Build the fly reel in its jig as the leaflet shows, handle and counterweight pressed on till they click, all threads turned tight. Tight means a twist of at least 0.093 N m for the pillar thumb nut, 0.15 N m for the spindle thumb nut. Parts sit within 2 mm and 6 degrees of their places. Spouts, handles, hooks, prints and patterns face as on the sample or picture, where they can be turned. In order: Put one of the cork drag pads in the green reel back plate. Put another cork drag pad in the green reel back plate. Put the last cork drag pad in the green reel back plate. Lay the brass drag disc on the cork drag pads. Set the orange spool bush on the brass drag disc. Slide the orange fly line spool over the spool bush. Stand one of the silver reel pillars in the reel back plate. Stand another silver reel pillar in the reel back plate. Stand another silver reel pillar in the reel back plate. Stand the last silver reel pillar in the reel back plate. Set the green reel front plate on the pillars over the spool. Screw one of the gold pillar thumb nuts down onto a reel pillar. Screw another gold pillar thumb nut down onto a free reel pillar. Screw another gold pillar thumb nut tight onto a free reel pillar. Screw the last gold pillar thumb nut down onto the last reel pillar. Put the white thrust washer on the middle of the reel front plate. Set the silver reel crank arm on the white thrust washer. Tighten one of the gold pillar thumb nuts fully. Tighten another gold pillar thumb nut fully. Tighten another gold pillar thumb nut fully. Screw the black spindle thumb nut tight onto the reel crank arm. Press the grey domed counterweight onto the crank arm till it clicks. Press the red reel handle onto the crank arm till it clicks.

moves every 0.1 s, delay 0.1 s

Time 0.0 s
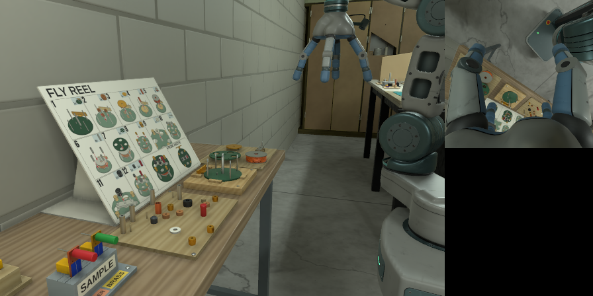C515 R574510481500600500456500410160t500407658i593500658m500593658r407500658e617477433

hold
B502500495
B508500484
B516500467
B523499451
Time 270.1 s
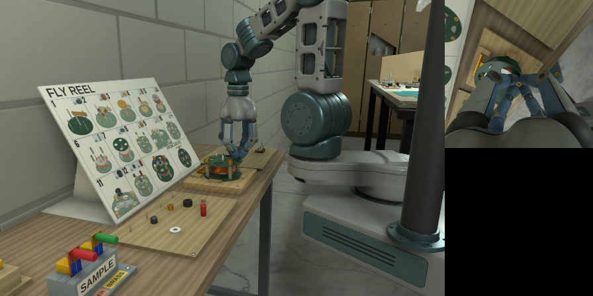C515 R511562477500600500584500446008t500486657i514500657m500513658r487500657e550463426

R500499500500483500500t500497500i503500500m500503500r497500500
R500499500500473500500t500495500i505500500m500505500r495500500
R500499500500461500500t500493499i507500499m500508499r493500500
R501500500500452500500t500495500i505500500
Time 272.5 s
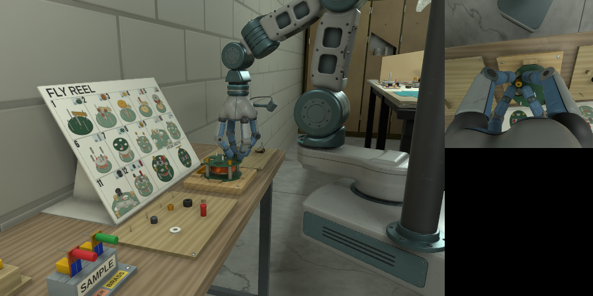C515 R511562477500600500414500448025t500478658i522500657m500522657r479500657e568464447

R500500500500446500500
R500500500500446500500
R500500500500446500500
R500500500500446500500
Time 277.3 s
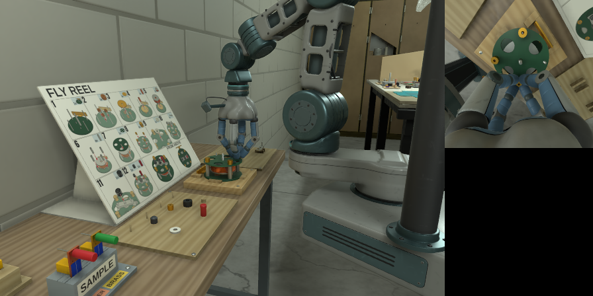C515 R511562477500600500548500588007t500487657i513500657m500514657r487500657e556463431

R500499500500555500500
R500499500501555500500
R500499500501555500500
R500499500500555500500
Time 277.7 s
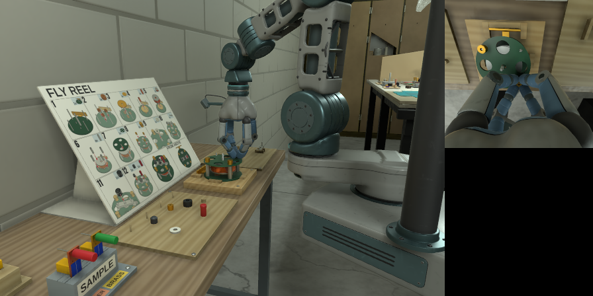C515 R511562477500600500596500527007t500487657i513500657m500514657r487500657e552463428

R500500500500553500500
R500500500500547500500
R500499500500538500500
R500499500500522499500
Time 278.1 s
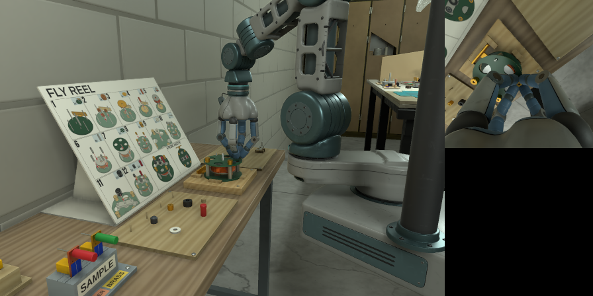C515 R511562477499600500590500456007t500487657i513500657m500514657r487500657e550463427

hold
hold
hold
R501499500500496500500t500505498i492500497m500492496r507500497
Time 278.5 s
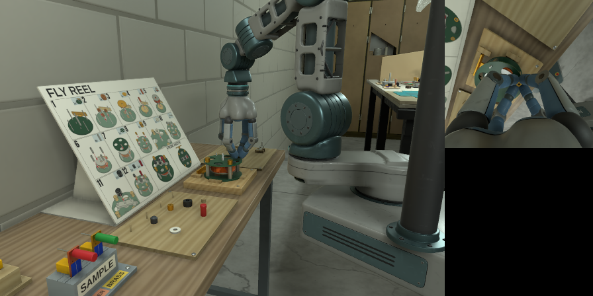C515 R511562477500600500583500445007t500487657i513500657m500514657r487500657e550463426

R501499500500491500500t500499500i501500500m500501500r501500500
R500499500500482500500t500498500i502500500m500502500r498500500
R500499500500473500500t500496500i504500500m500504500r496500500
R500499500500461500500t500493499i507500499m500507499r492500499
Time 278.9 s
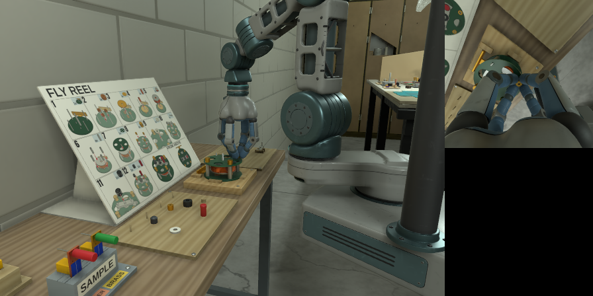C515 R511562477500600500592500462012t500485658i516500658m500516658r485500657e551463427

R500500500499452500500m500506500r492500500
R500500500499447500500i504500500m500504500r496500500
R501500500500446500500
R501500500500446500500
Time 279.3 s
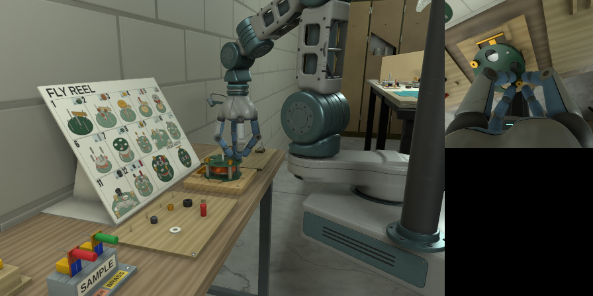C515 R511562477500600500595500530024t500479657i521500657m500521657r478500657e553463429

R500500500500446500500
R500500500500446500500
R500500500499446500500
R500500500499446500500
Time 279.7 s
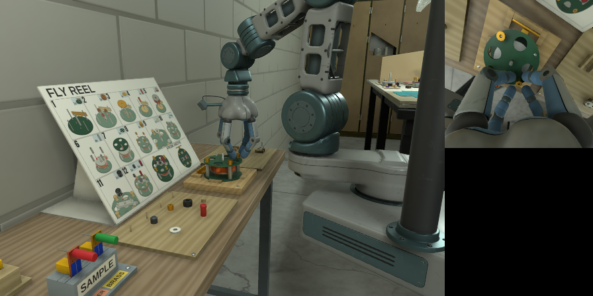C515 R511562477500600501545499589024t500478657i522500658m500522657r478500657e557463432

R500500501500446500500
R500500500500446500500
R500500500500446500500
R500500500500446500500
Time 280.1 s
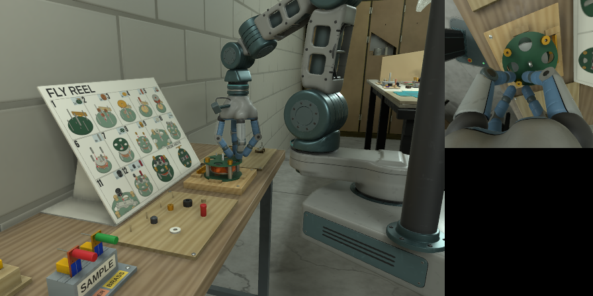C515 R511562477500600500478500597024t500478657i522500658m500522657r478500657e559464435

R501500500500446500500
R501500500499446500500
R500500500499446500500
R499500500500446500500
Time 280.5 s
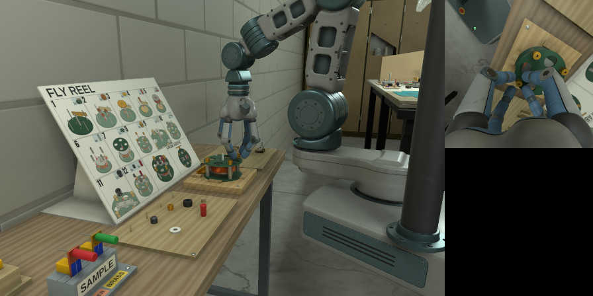C515 R511562477500600500410500544024t500478657i522500658m500522657r478500657e564464441

R500500500500446500500
R500500500500446500500
R500500500500446500500
R500500500500446500500
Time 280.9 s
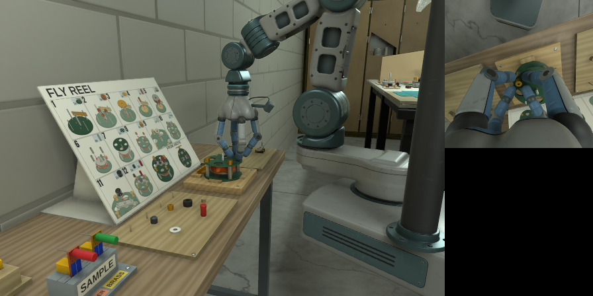C515 R511562477500600500406500466024t500478657i522500658m500522657r478500657e567464446

R500500500500446500500
R500500500500446500500
R500500500500446500500
R500500500500446500500
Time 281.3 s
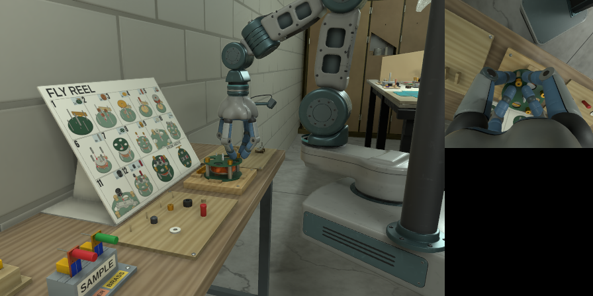C515 R511562477500600500458500409024t500478657i522500658m500522657r478500657e569463451

R501500500500446500500
R500500500500446500500
R500500500500447500500
R500500500500453500500
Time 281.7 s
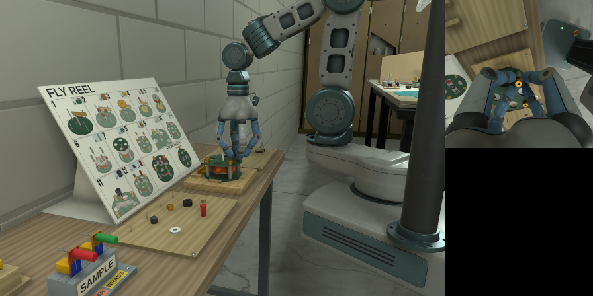C515 R511562477500600500535500406024t500478657i522500658m500522657r478500657e571463455

R500500501499463501500
R500500500499479501500
R500500500500492500500
hold
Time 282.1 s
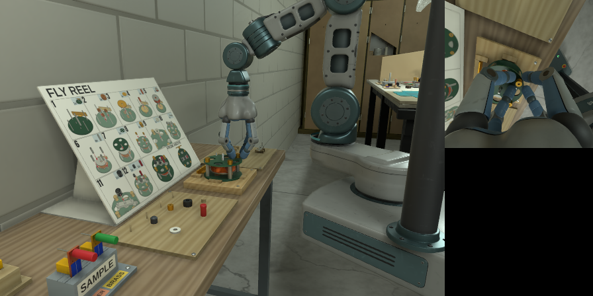C515 R511562477500600500573500431024t500478657i522500658m500522657r478500657e571463457

hold
R501500501500501500500t500504500i495500500m500495500r504500500
hold
R500500500t500504500i495500500m500495500
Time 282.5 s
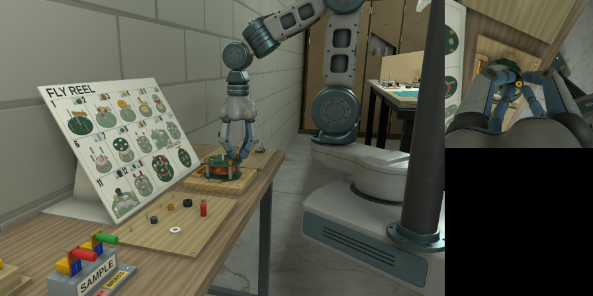C515 R511562477500600500573500431021t500480657i520500658m500520658r480500657e572463457

Rt500504501i495500500m500495500r504500501
Rt500504501i495500500m500495500r504500501
Rt500505500i495500500m500495500r504500500
Rt500502500i499500500m500499500r506500500
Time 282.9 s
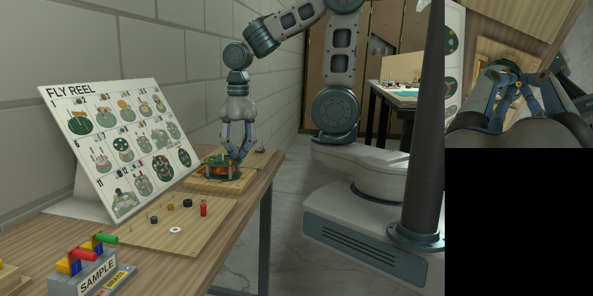C515 R511562477500600500573500431011t500485658i515500658m500515658r484500658e571463457

Rt500503498i496500498m500496498r504500498
Rt500507497i490500495m500490495r509500496
Rt500509495i486500493m500487493r511500493
R500500500500502500500t500508496i487500493r511500494
R500500500500512500500e499500494
